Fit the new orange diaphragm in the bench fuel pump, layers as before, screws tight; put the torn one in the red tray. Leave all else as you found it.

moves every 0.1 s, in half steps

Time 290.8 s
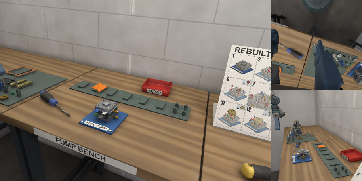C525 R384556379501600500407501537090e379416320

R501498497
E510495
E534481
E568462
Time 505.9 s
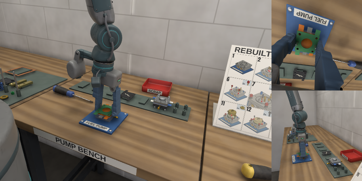C525 R474585387491599504409490540055e457431358

hold
hold
R497496499
R496490500
R496478500
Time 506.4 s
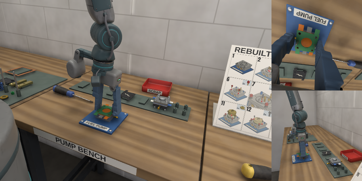C525 R474584387491599504409490540059e456431358

R499464503
R504450509
R510452528
R522464556
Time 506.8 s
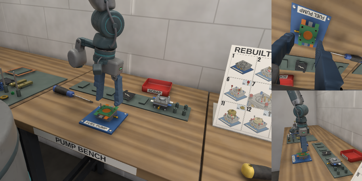C525 R475576391491599504409490540059e452426355

R534482584
R540492605
R543498610
R543502610501500502500
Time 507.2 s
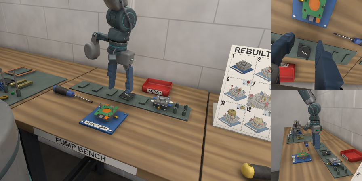C525 R484575412491599503409490540059e454433362

R539512596
R531522578
R519526550
R509518522
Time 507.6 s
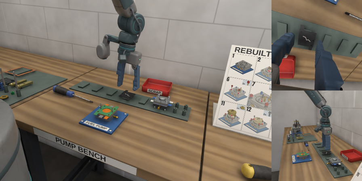C525 R490580427490599503409489540059e458443372

R502510506
hold
hold
hold
R497508499
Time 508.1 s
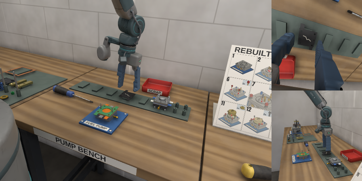C525 R491581427490599504409489540059e459445373

R497520499501498497500
R498534501
R497540499500496500500
R499534498
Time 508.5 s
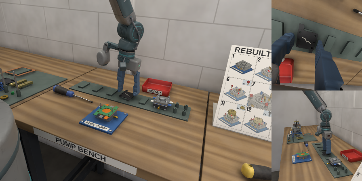C525 R490587427490599504408490538059e460449375

R501520497
R499506498501500497500
R499500498
hold
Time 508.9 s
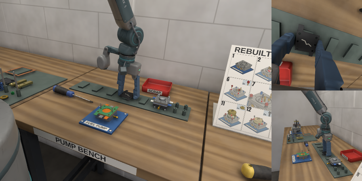C525 R491590427491600504408490538059e461450376

hold
R497498499500500500495
hold
hold
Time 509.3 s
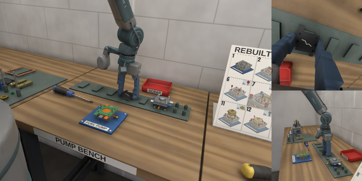C525 R491590427491600504408490538055e461450376

hold
R499496498500500500497
R499492498
R497482499500500500496
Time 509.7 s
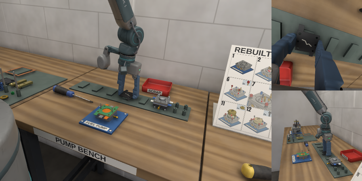C525 R491590427491600504408490538055e461450376

R497470497500500500509
R497464499
R497468499
R497478499
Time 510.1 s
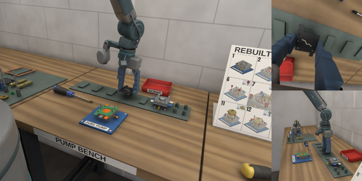C525 R491583427491599504408490538055e459447374

R497486499
hold
hold
hold
R513492510
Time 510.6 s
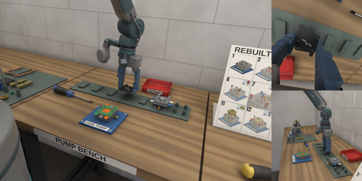C525 R491583427491599504408490538055e459446373

R531486524500498500500
R559478545500496500500
R580476561502494499500
R594478573502494499500
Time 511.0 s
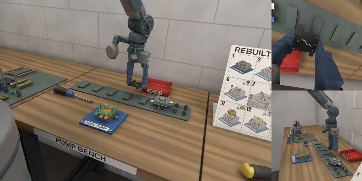C525 R502579436490599504407490535055e463452375

R599486576502496499500
R594494573502496499500
R581500563501496497500
R552502541501496497500
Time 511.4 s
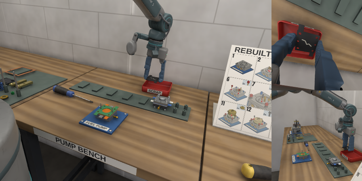C525 R521578450490599503406489533055e472473381

R524502522
R506500506
hold
hold
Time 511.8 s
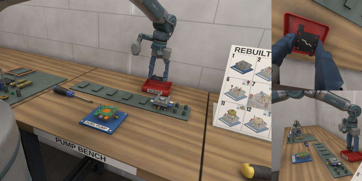C525 R525579453491599503406490532055e474479383

hold
R500504500
R501514502500502500500
R501532502
R498542501
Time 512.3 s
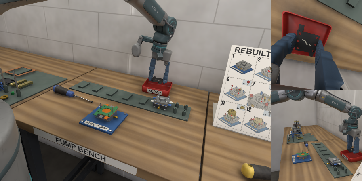C525 R526583454490599503406490533055e474483383

R498540501
R497530499
R497516499
R497508497
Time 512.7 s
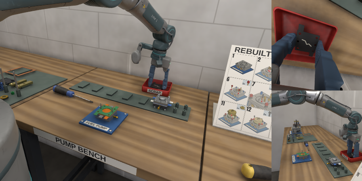C525 R526590454490599503406490533055e475488384

hold
hold
hold
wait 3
R497494497
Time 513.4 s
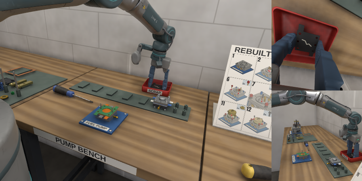C525 R526590454490599503406490533055e475488384

hold
hold
hold
R496498499500500500510
R496498499500500500504
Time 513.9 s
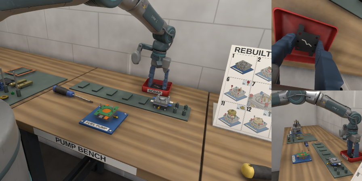C525 R526590454490599503406490533055e475488384

hold
hold
hold
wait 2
R495496497
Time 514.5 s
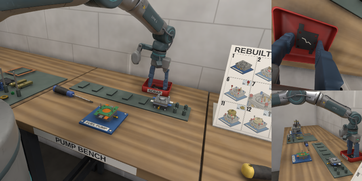C525 R526590454490599503406490533059e475488384

R495494497
R495486497
R495474497
R497456497
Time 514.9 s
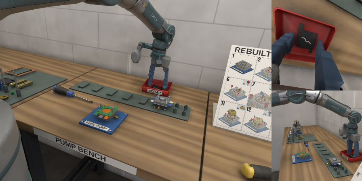C525 R525588454490599503406490533059e475486384

R496442493498496501509
R496436476487482500500
R495440458477466501500
R492452436463444500500
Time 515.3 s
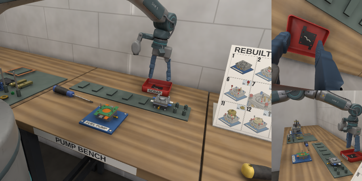C525 R525577450490599495403492522068e473481383

R493466418450428496500
R495480406445420489500
R498486404445420484500
R501490405446418474500
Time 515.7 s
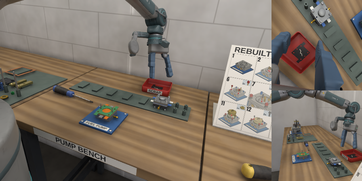C525 R525572433508591460404496472068e467476386

R505492407448418466500
R508490410453418459500
R509492415460420456500
R505502422468430458500
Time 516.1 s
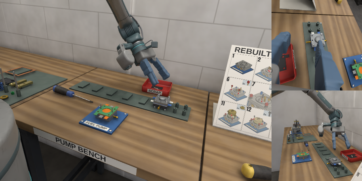C525 R527570415556567452435501424068e456460386

R502514432475442466500
R500528447484462477500
R498532463491478489500
R497526479497492495500
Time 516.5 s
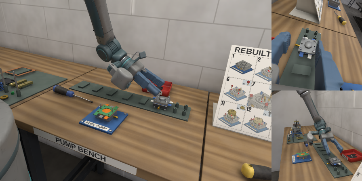C525 R527575404579551466461500408068e454458386

R499512492
R498504496
hold
hold
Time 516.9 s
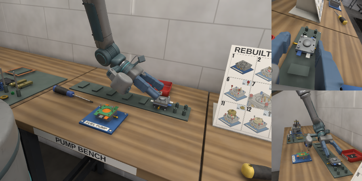C525 R527578403580550467461501408068e454459387

R497498499
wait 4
R500498500
hold
hold
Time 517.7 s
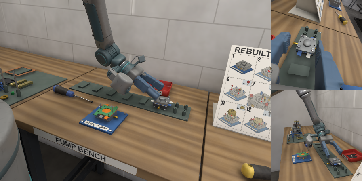C525 R527578404580550467461500408068e454460387

hold
R498506496500500500494
R498516496500498500500
R499528498
R499532498499498498496
